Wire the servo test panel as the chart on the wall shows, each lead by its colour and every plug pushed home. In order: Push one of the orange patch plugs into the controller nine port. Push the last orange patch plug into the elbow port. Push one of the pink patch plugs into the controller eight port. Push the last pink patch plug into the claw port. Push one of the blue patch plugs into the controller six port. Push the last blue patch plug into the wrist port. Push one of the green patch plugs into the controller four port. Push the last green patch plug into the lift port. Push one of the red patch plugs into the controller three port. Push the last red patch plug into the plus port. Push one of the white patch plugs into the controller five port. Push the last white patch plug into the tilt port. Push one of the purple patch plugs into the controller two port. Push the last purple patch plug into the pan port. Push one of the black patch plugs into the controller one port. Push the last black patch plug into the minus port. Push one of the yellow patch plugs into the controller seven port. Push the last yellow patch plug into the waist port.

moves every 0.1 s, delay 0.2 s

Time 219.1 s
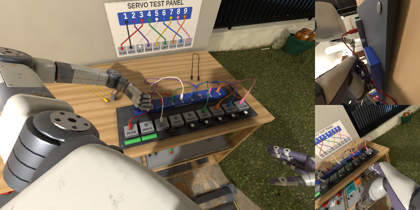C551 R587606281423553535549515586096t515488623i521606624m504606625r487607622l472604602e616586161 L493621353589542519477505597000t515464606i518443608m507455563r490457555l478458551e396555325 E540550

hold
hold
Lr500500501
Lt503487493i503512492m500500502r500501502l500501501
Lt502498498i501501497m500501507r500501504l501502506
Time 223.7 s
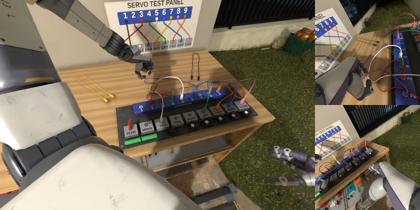C551 R587605281423553535549515586096t515488623i521606624m504606625r487607622l472604602e616586160 L485603379519597485437500422010t518471607i518435608m506456574r490460566l479461560e427497324 E540550

B517488500
B529480500
B539473500
B547467500
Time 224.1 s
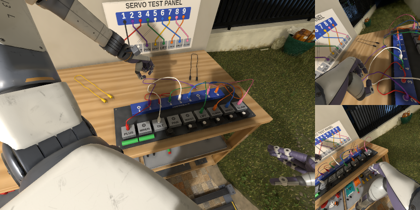C551 R588605281423553535550514586096t515488623i521606624m504606625r487607622l472604602e617586160 L485603379520597485437501422010t518471607i518435608m506456574r490460566l479461560e429497325 E540550

B550465500
B550465500
B547467500
B541471500
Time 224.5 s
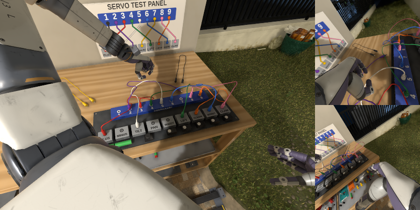C551 R587606281423553535549515586096t515488623i521606624m504606625r487607622l472604602e616586160 L485603379519597485437500422010t518471607i518435608m506456574r490460566l479461560e427497324 E540550

B531478500
L498500499 B520486500
hold
hold
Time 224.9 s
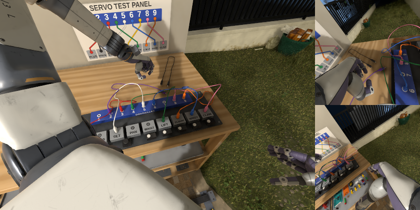C551 R587606281423553535549515586096t515488623i521606624m504606625r487607622l472604602e615586160 L484603379518597485437500422010t518471607i518435608m506456574r490460566l479461560e426497324 E540550

hold
hold
hold
hold
